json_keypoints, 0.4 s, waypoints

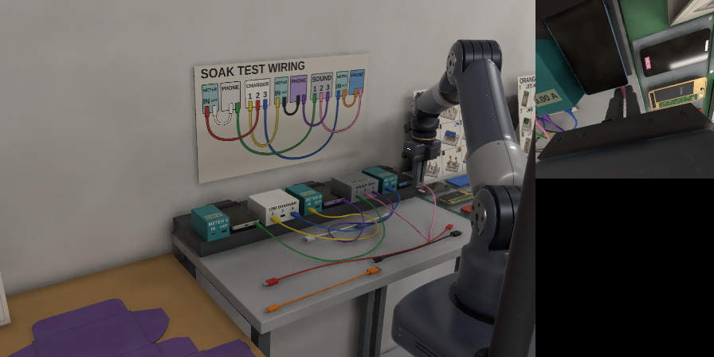R 542 -333 66, 0 0 -100, -1 -100 0, 8. Base. Camera -379 798 591, 78 -51 -35, -54 -84 1
{"arm": {"points": [542.4, -332.5, 185.7, 542.5, -318.6, 65.7, 542.2, -346.5, 65.7]}, "base": [0.0, 0.0, 0.000]}

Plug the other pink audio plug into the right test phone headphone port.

{"arm": {"points": [542.1, -332.5, 186.1, 542.8, -311.1, 66.1, 542.3, -354.0, 66.1]}}
